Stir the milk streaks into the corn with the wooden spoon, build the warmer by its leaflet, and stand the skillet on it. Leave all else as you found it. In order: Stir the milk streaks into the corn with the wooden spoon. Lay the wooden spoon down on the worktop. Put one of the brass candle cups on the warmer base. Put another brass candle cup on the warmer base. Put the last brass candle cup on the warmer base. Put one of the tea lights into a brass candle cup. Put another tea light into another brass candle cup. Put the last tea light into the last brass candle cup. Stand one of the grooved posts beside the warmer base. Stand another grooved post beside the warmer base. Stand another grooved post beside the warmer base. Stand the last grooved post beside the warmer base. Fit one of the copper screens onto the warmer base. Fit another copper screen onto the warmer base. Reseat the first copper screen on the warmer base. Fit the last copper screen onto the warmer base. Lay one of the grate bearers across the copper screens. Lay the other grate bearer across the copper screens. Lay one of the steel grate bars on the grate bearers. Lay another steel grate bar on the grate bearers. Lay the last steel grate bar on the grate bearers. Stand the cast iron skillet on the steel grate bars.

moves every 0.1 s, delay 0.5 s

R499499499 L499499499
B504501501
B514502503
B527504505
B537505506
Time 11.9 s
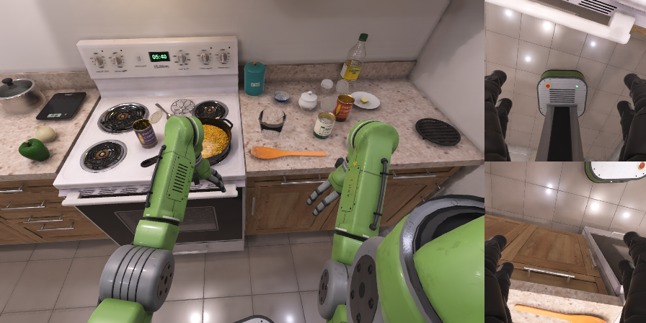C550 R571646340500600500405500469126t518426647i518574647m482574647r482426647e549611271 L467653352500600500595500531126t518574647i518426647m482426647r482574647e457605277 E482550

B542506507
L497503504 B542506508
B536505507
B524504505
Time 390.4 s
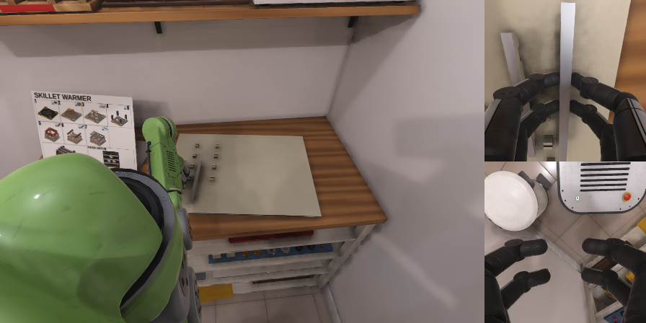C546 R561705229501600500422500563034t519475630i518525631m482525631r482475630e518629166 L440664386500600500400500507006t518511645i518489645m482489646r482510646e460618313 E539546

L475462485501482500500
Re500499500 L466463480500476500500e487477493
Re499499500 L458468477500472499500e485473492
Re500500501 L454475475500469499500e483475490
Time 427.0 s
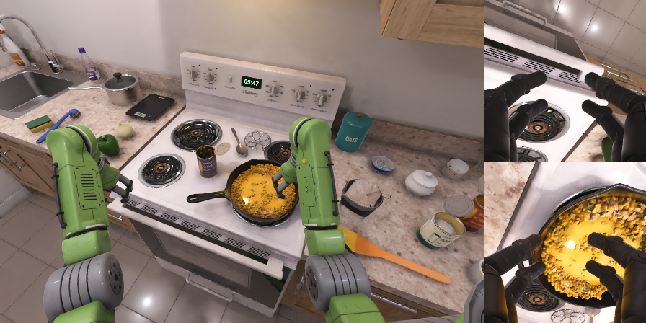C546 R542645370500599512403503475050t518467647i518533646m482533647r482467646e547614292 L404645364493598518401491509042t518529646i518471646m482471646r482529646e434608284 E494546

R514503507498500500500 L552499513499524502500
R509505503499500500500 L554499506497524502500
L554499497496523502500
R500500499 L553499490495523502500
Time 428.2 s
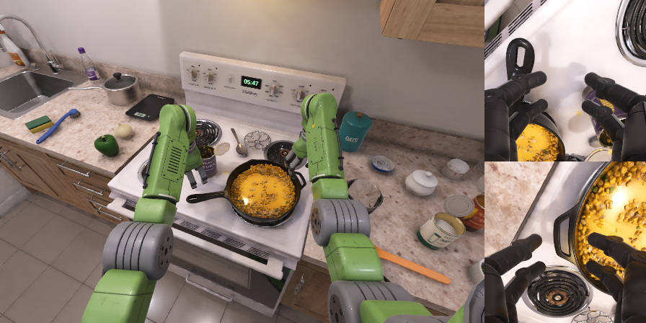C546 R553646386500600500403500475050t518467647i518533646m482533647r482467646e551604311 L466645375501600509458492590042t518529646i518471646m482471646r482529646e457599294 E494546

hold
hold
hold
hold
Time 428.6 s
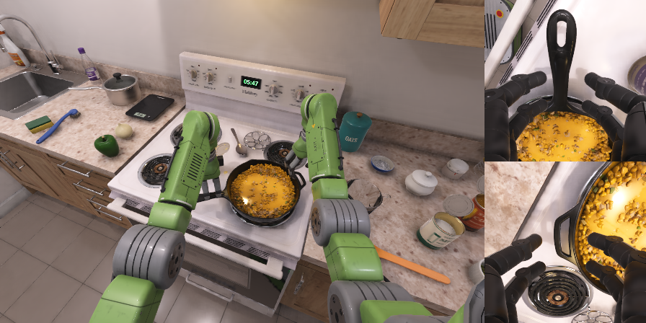C546 R553647386500600500403500475050t518467647i518533646m482533647r482467646e551604311 L476649367500600500476499597042t518529646i518471646m482471646r482529646e462599291 E494546

L499499498
R499498498
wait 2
R500499498
Re499483499
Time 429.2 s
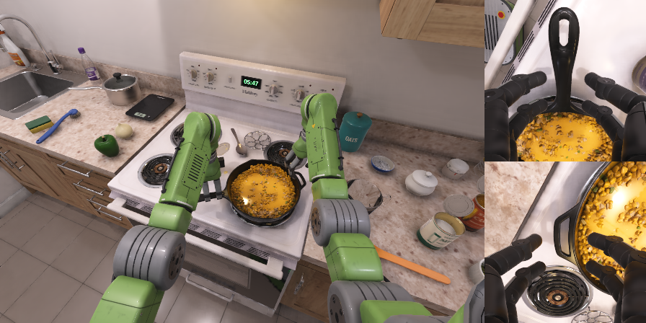C546 R553646386500600501403500475050t518467647i518533646m482533647r482467646e551604311 L476649366500600500476500597042t518529646i518471646m482471646r482529646e462599291 E494546

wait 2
R498507497499501500500 L499507498
R498514495499502500500 L500515497
R498518496 L500518497
R499518497 L500517498500501500500
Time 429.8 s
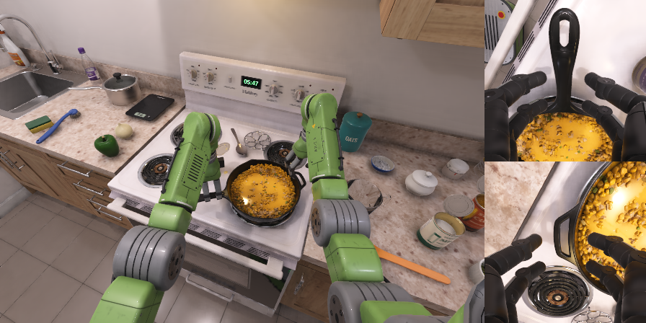C546 R553646386500600501403500475050t518467647i518533646m482533647r482467646e551604311 L476649366500600500476500597042t518529646i518471646m482471646r482529646e462599291 E494546

R500519498 L499518498
R500517498 L499517499
R499510498 L499510499
L500503498
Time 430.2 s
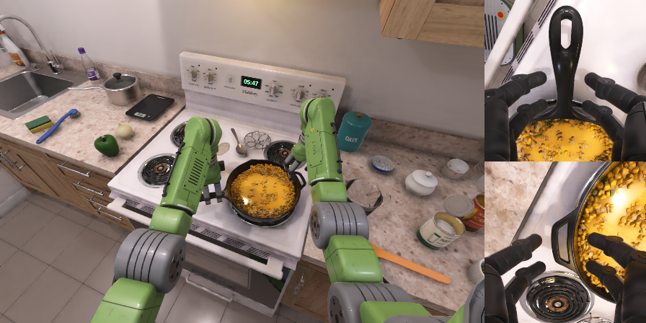C546 R553652385500600499403500477050t518467647i518533646m482533647r482467646e551607310 L476654366500600500476500597042t518529646i518471646m482471646r482529646e462602290 E494546

hold
Rt500503500i500497500m500497500r500503500 Lt500498500i500502500m500502500r500498500
R500499499t500505500i500495500m500495500r500505500 L499499499t500496500i500504500m500504500r500496500
Rt500505500m500495500 Li500504500m500504500
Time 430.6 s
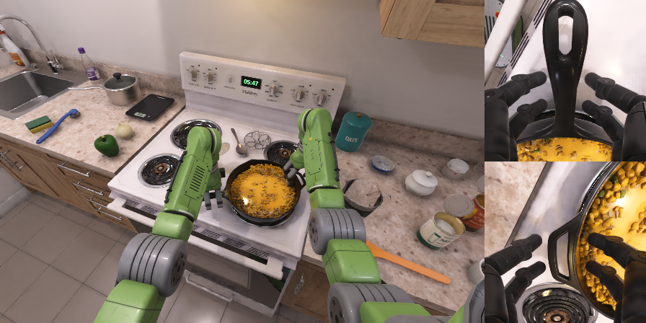C546 R553659385500600499403500477050t518467647i518533646m482533647r482467646e551611309 L476661366500600500477500597042t518529646i518471646m482471646r482529646e461605290 E494546

Rt500505500i500495500m500495500r500505500 Lt500496500i500504500m500504500r500496500
Rt500505500i500495500m500495500r500505500 Lt500496500i500504500m500504500r500496500
Rt500505500i500495500m500495500r500505500 Lt500496500i500504500m500504500
Rt500505500i500495500m500495500r500505500 Lt500496500i500504500m500504500r500496500
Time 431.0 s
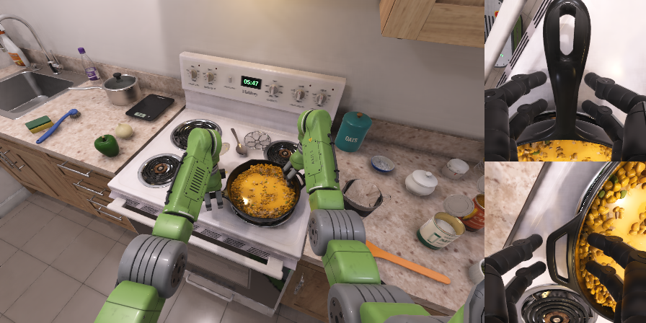C546 R553659385500600500403500477046t518469647i518531647m482531647r482470647e551611309 L476661366500600500477500597038t518527646i518473646m482473646r482527646e461606290 E494546

Rt500505500i500495500m500499500r500505500 Lt500496500i500504500m500504500
Rt500500499i500499500r500505500 Lt500496500i500504500m500504500r500497500
Rt500502499i500498499m500497499r500501499 Lt500496500i500504500m500504500r500496500
Rt500516494i500478492m500477491r500519492 Lt500496500i500504500m500504500
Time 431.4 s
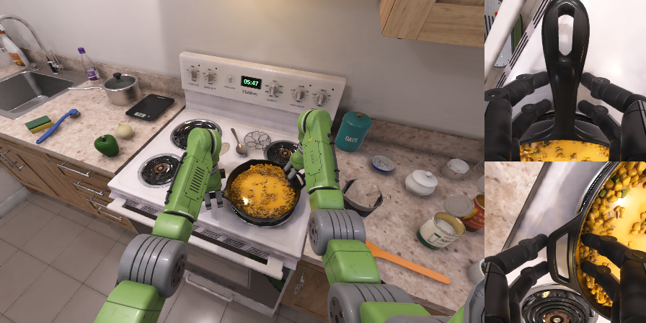C546 R553659385500600499403500477034t518476647i518525646m482525647r482475646e551611309 L476661366500600500477500597028t518522646i518478646m482477646r482523646e461606290 E494546

Rt500529487i500461480m500460479r500536480 Lt500496500i500504500m500504500r500497500
Rt500537480i500452469m500451469r500546470 Lt500496500i500504500m500504500r500497500
Ri500453470r500544471 Lt500496500i500504500m500504500r500497500
Ri500455473m500455473r500541473 Lt500496500i500504500m500504500r500497500
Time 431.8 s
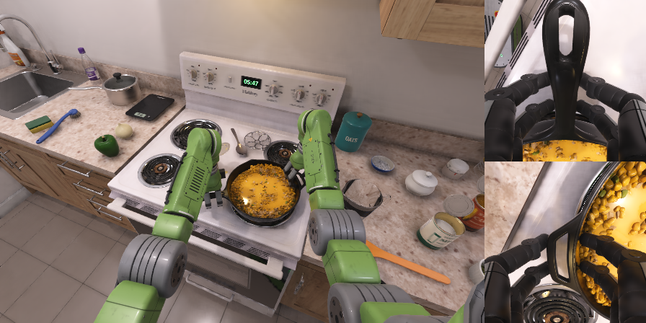C546 R553659385500600499403500477032t518476647i518524647m482525647r482479647e551611309 L476661366500600500477500597019t518517646i518482646m482482646r482519646e461606290 E494546

Ri500456474m500456474r500538475 Lt500501500i500504500m500504500r500497500
Rt500534481m500456475r500536476 Lt500501500i500504500m500504500r500497501
Li500504500m500504500r500497501
Li500504500m500504500r500496500
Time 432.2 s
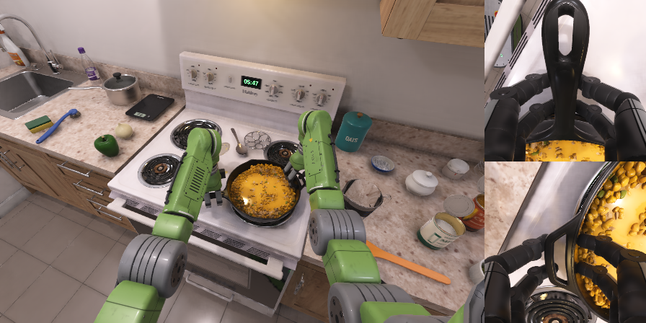C546 R552659384497600498403497476024t519479646i518519644m482520644r482485644e552611309 L476661366500600500477500597010t518512646i518487646m482486646r482515646e462606290 E494546

Li500505500m500505500r500495500
Li500499500m500501500r500495500
Li500499500m500499500r500495500
Lt500493497i500510495m500510495r500491495
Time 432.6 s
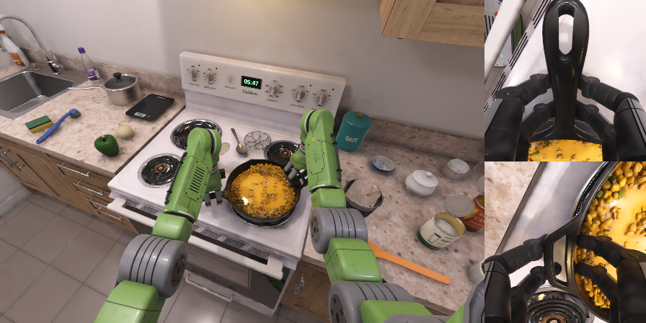C546 R552659384495600498403495476023t519480645i518519644m482519644r482487644e552610309 L476661366500600500477500597006t518513647i518491646m482491646r482512647e462606290 E494546

Lt500480490i500530483m500530483r500474484
Lt500469481i500543467m500543466r500461469
Lt500469479i500541465m500544462r500458464
Lt500470480i500539468m500543463r500459465
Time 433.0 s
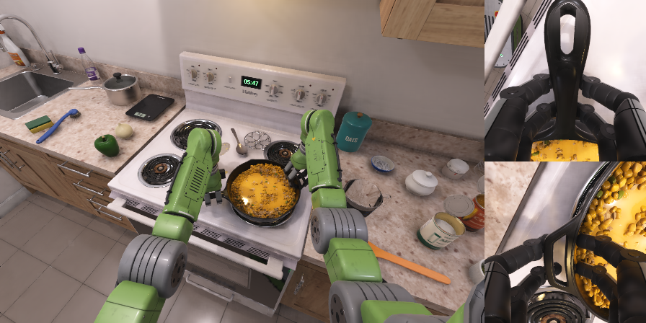C546 R552659384495600498403494476023t519480645i518519644m482519644r482488643e552610309 L476661366500600500477500597006t518514647i518492647m482492647r482507647e462606290 E494546

hold
Lm500543464r500459466
hold
hold
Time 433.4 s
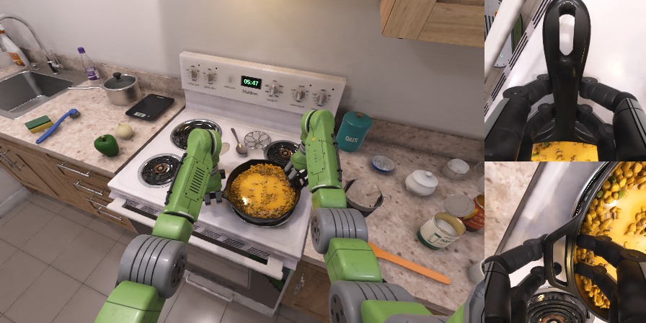C546 R552659384494600497403494476023t519480645i518519644m482519644r482488643e552610309 L476661366500600500477500597000t518509644i518499643m482496645r482505645e461606289 E494546

hold
Rt500534481m500457476r500535478
L500495498
L500494498
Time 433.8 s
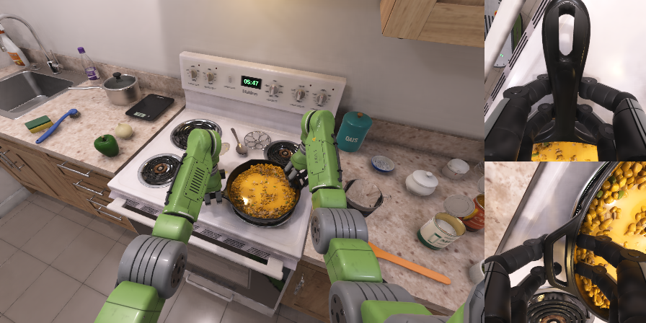C546 R552660384494600497403494476023t519480645i518519644m482519644r482488643e552611309 L476661366500600500477500597000t518509644i518499643m482496645r482505645e461606289 E494546

Li500538469
hold
hold
R501485499 L499485498t500470480i500538470
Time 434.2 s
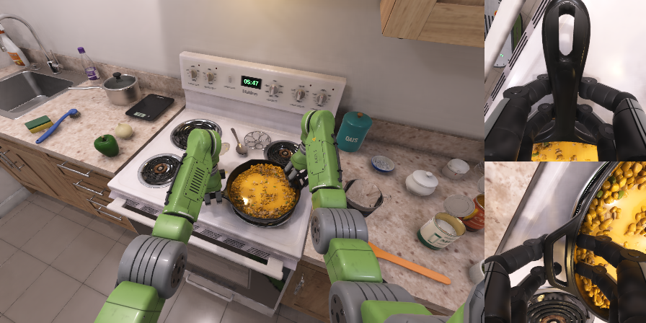C546 R552660384494600497403494476023t519480645i518519644m482519644r482488644e552611309 L476661365500600500477500597000t518509644i518499643m482496645r482505645e461606289 E494546

R501475499 L499475498
R501467499 L499466498i500539468
R500463498t500535480i500457475 L498460497i500539467
R499464497 L497461497
